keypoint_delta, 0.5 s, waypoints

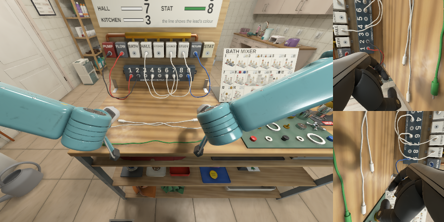R 185 315 296, 65 71 25, -34 -2 94, 12, tips 17 28 106, 17 66 108, 7 44 74. L -240 315 280, -66 71 22, -29 3 -96, 12, tips 18 -28 107, 17 -66 108, 7 -43 74. Base. Head 0 41. Camera 412, 0 66 75, 100 0 0

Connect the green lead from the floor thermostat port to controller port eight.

R566561508505498447523497459t500500500i499500500m500500500 L497561502501499441479498452t500501500i500500500m500500500 B500500500
